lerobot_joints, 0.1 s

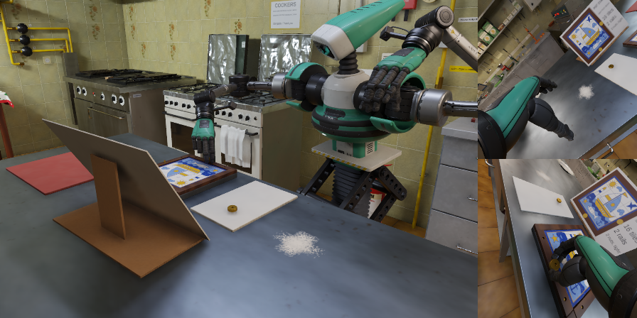R joints 92 68 -85 107 103 -54 -24, 510 -200 48, 0 3 -100, 55 84 3, 21, tips 15 28 124, 24 64 126, 7 64 126, -10 40 66, -22 39 60. L joints 102 99 -46 126 96 -88 29, 379 366 307, 16 0 -99, -99 0 -16, 96, tips 15 12 123, 21 -106 124, 4 -106 125, -13 -107 122, -28 -104 102. Torso joints 219. Base. Camera 1090 847 468, -53 -78 -34, -83 56 -1
{"right_j1.pos": 92.3, "right_j2.pos": 68.4, "right_j3.pos": -84.8, "right_j4.pos": 106.7, "right_j5.pos": 102.6, "right_j6.pos": -53.9, "right_j7.pos": -23.5, "right_grip.pos": 22, "right_thumb_x.pos": 15.1, "right_thumb_y.pos": 28.4, "right_thumb_z.pos": 124.1, "right_index_x.pos": 24.3, "right_index_y.pos": 64.3, "right_index_z.pos": 125.6, "right_middle_x.pos": 6.6, "right_middle_y.pos": 64.1, "right_middle_z.pos": 125.5, "right_ring_x.pos": -9.9, "right_ring_y.pos": 40.0, "right_ring_z.pos": 66.0, "right_little_x.pos": -21.7, "right_little_y.pos": 39.2, "right_little_z.pos": 59.7, "left_j1.pos": 101.6, "left_j2.pos": 99.1, "left_j3.pos": -45.6, "left_j4.pos": 125.7, "left_j5.pos": 95.7, "left_j6.pos": -87.6, "left_j7.pos": 29.1, "left_grip.pos": 100, "left_thumb_x.pos": 15.0, "left_thumb_y.pos": 12.0, "left_thumb_z.pos": 123.1, "left_index_x.pos": 21.1, "left_index_y.pos": -105.7, "left_index_z.pos": 124.2, "left_middle_x.pos": 4.0, "left_middle_y.pos": -106.2, "left_middle_z.pos": 125.3, "left_ring_x.pos": -12.5, "left_ring_y.pos": -106.9, "left_ring_z.pos": 121.5, "left_little_x.pos": -28.1, "left_little_y.pos": -104.4, "left_little_z.pos": 102.2, "t1.pos": 218.8, "forward.pos": 0.0, "left.pos": 0.0, "turn_left.pos": 0.0}

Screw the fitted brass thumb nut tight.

{"right_j1.pos": 92.9, "right_j2.pos": 70.2, "right_j3.pos": -85.9, "right_j4.pos": 111.1, "right_j5.pos": 94.1, "right_j6.pos": -51.2, "right_j7.pos": -9.3, "right_grip.pos": 5, "right_thumb_x.pos": 14.9, "right_thumb_y.pos": 31.7, "right_thumb_z.pos": 123.9, "right_index_x.pos": 23.8, "right_index_y.pos": 60.6, "right_index_z.pos": 125.0, "right_middle_x.pos": 6.6, "right_middle_y.pos": 59.8, "right_middle_z.pos": 125.0, "right_ring_x.pos": -9.9, "right_ring_y.pos": 40.1, "right_ring_z.pos": 65.8, "right_little_x.pos": -21.5, "right_little_y.pos": 39.2, "right_little_z.pos": 59.7, "left_j1.pos": 101.6, "left_j2.pos": 99.0, "left_j3.pos": -45.6, "left_j4.pos": 125.7, "left_j5.pos": 95.6, "left_j6.pos": -87.7, "left_j7.pos": 29.1, "left_grip.pos": 100, "left_thumb_x.pos": 15.0, "left_thumb_y.pos": 12.0, "left_thumb_z.pos": 123.1, "left_index_x.pos": 21.1, "left_index_y.pos": -105.7, "left_index_z.pos": 124.2, "left_middle_x.pos": 4.0, "left_middle_y.pos": -106.2, "left_middle_z.pos": 125.3, "left_ring_x.pos": -12.5, "left_ring_y.pos": -106.9, "left_ring_z.pos": 121.5, "left_little_x.pos": -28.1, "left_little_y.pos": -104.4, "left_little_z.pos": 102.2, "t1.pos": 218.8, "forward.pos": 0.1, "left.pos": 0.0, "turn_left.pos": 0.0}
